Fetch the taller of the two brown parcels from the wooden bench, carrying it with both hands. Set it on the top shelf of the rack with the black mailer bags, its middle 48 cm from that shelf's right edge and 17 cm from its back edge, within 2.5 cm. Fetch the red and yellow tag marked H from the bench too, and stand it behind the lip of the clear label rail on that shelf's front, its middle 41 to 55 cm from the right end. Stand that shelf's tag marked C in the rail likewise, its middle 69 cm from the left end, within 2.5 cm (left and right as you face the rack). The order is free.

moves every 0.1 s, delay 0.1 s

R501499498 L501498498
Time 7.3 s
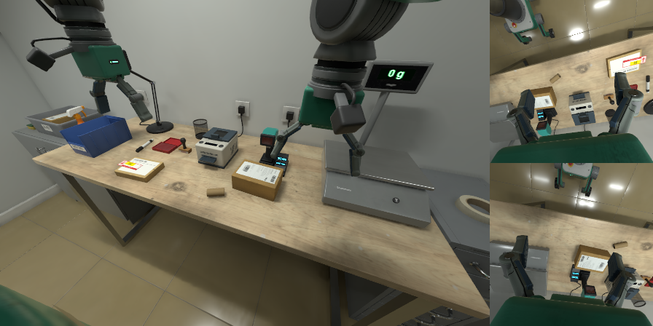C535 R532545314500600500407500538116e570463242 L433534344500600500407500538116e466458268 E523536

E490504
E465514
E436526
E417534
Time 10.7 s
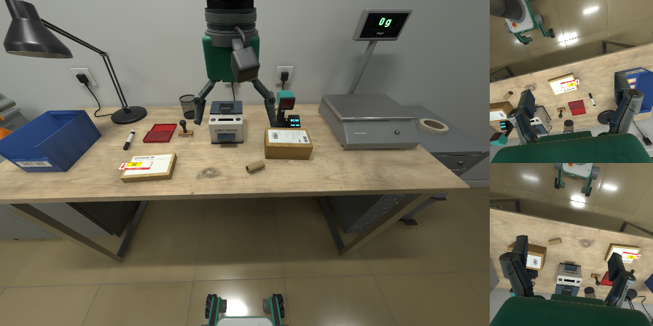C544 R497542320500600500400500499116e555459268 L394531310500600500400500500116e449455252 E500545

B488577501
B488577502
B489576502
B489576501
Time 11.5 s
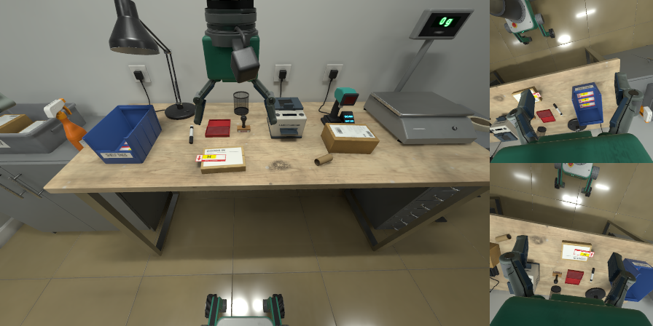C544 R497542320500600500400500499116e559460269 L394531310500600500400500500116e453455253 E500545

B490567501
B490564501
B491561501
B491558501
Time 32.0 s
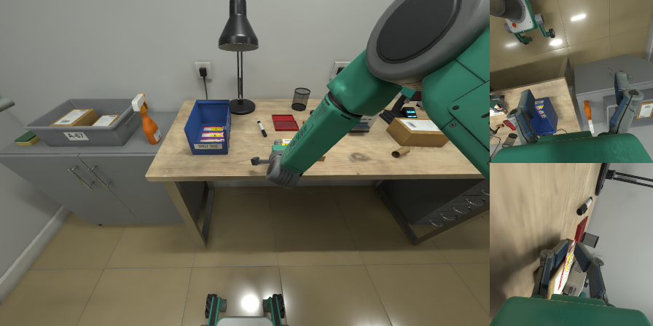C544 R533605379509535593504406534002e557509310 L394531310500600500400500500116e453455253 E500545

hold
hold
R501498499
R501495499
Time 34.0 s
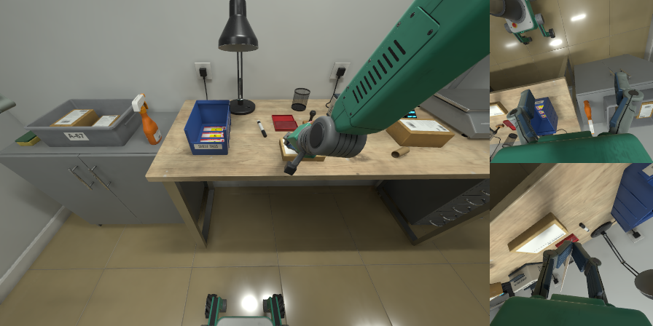C544 R537582353487568572426445539001e558468281 L394531310500600500400500500116e453455253 E500545

R509493473485474474500
R508494474485472476500
R507495477485471480500
R505496481485468486500
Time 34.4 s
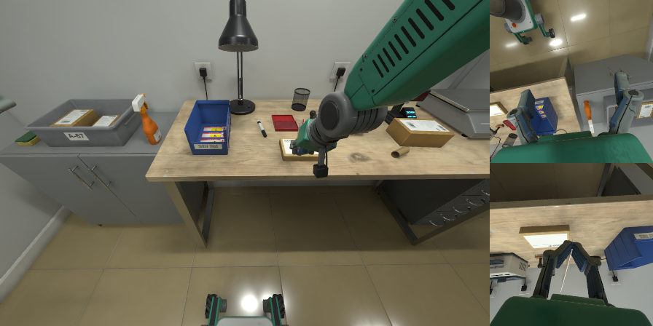C544 R541579341493588548401488507001e555460269 L394531310500600500400500500116e453455253 E500545

R503497484484466492500
R502499486483465498500
R501499488482464501500
R501499489482463503500
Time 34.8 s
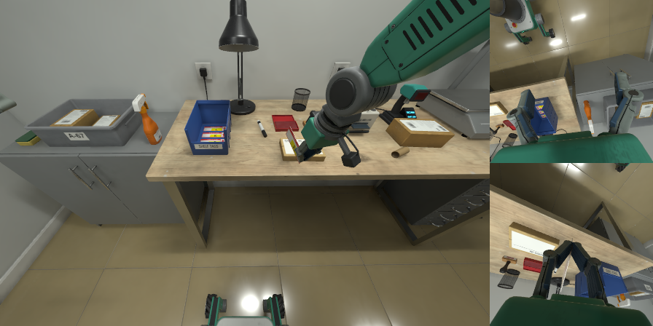C544 R542579335487596525406496466001e571460273 L394531310500600500400500500116e453455253 E500545

R500499488483463503500
R500499487483464503500
R500499487482464502500
R500499487482464502500
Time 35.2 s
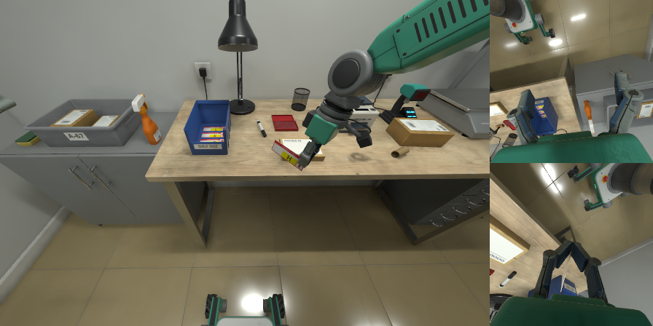C544 R541579330479597490436479426001e593471284 L394531310500600500400500500116e453455253 E500545

R500499488482464502500
R500498488484466502500
R500498489486471501500
R500498492489478501500
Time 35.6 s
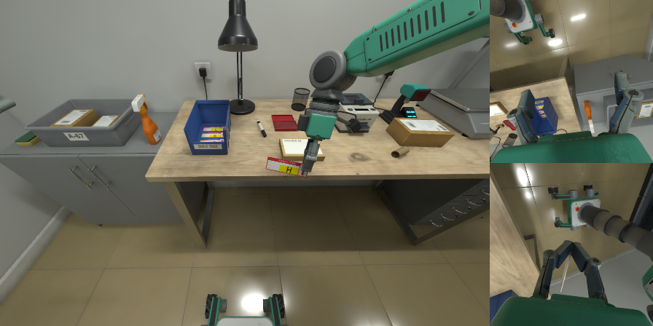C544 R542579325490590458480457412001e595483295 L394531310500600500400500500116e453455253 E500545

R500499494493486501500
R500499497497493500500
R500499498
R500499498500500500500
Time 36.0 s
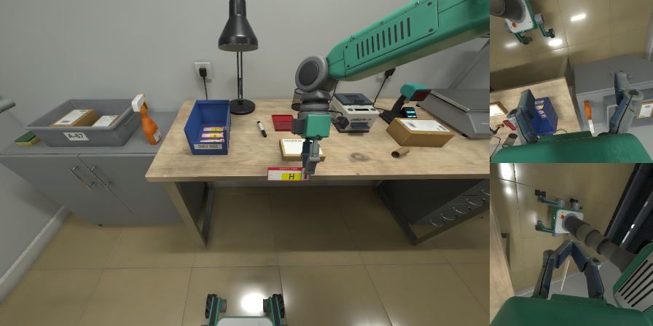C544 R542579323500585447501447415001e592488299 L394531310500600500400500500116e453455253 E500545

hold
hold
hold
R500498499 B498500497
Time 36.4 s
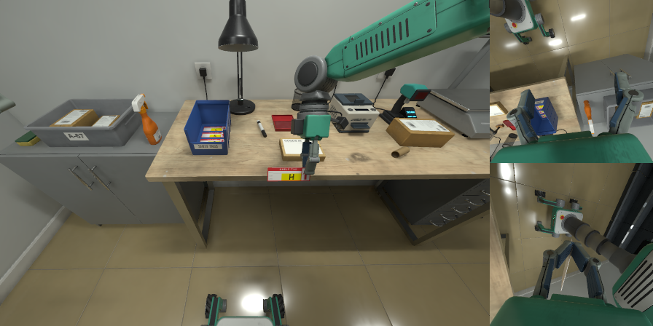C544 R542579323500585447501447415001e592488299 L394531310500600500400500500116e453455253 E500545

B494499488
B488498477
B482497465
B476497454
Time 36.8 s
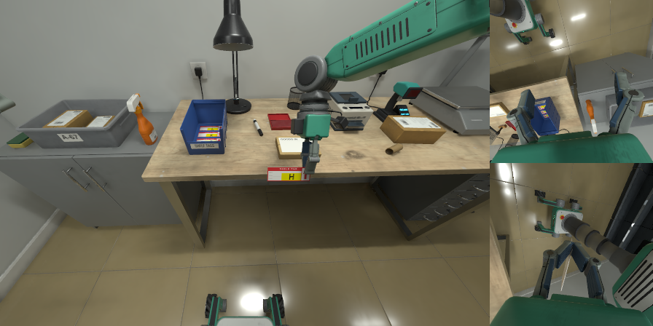C544 R542579323501585447501447415001e593488299 L394531310500600500400500500116e454454252 E500545

B471497444
B466497435
B463497428
B460497423
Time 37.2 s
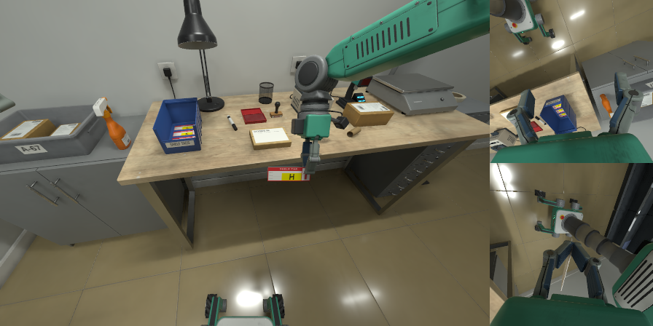C544 R542579323500585447501447415001e594488294 L394531310500600500400500500116e454455252 E500545

B458497420
B458496419
B458496420
B459497422
